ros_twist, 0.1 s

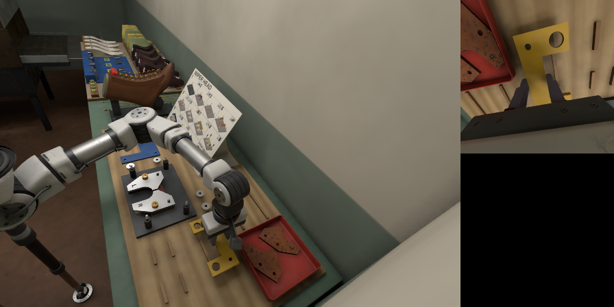R 710 -185 63, 0 0 -100, -100 -10 0, 36. Base. Camera 533 -443 649, 39 65 -65, 91 -40 15

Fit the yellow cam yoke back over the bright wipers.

twist: {linear: {x: -0.070, y: 0.162, z: 0.105}, angular: {x: 0.00, y: 0.00, z: 0.00}}
gripper: {position: 0.000}
cmd_vel: {linear: {x: 0.000, y: 0.000}, angular: {z: 0.00}}
